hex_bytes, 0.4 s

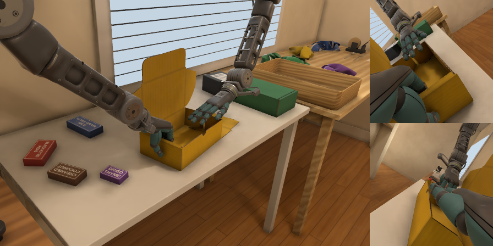R 117 494 923, -21 91 -35, -64 -40 -65, 27, tips 55 104 74, 28 139 102, 4 153 102, -18 145 98. L -46 492 765, 7 99 7, -60 10 -79, 3, tips 15 -39 122, 20 -57 124, 3 -57 123, -12 -57 120. Base. Camera 1271, 2 46 89, 100 -4 0

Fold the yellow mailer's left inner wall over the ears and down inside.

97B9948029AB7EC968B0E8008008007F78237DD8008008008067E880B800800800800800800FE67F28087FF8027F2808800800800800800800800800800
